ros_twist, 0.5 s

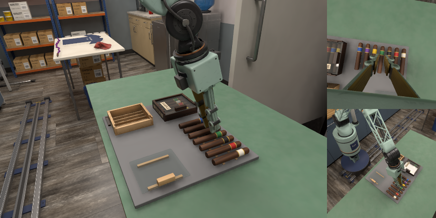R 940 -161 881, 31 0 -95, 0 -100 0, 23. Camera 586 -638 1261, 33 81 -49, 91 -40 -5

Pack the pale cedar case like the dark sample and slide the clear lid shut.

twist: {linear: {x: -0.002, y: -0.002, z: -0.050}, angular: {x: -0.02, y: -0.01, z: -0.02}}
gripper: {position: 0.023}
